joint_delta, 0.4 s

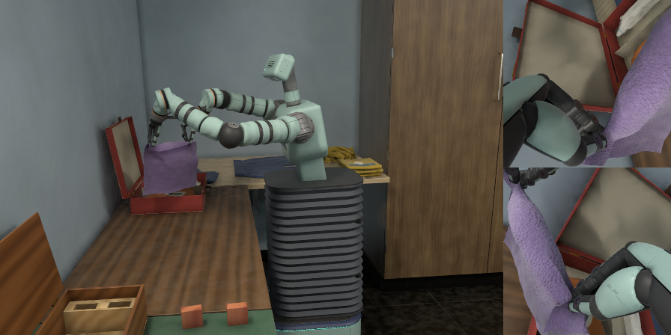R joints 116 17 -71 81 110 -124 155, 512 113 312, 6 17 -98, 91 -42 -1, 0, tips 13 32 105, 18 41 105, 4 41 106. L joints 84 55 -39 74 116 -94 -8, 644 205 324, 23 12 -97, -42 91 1, 0, tips 12 -27 103, 17 -35 103, 4 -36 104. Torso joints 206. Base. Camera 363 1959 625, -6 -97 -23, -100 6 -3

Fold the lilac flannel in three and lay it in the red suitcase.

R498505501506500500501500t502524489i498485493m500493495 L503497498499498499502500t503476490i497515491m500508495 B500494480
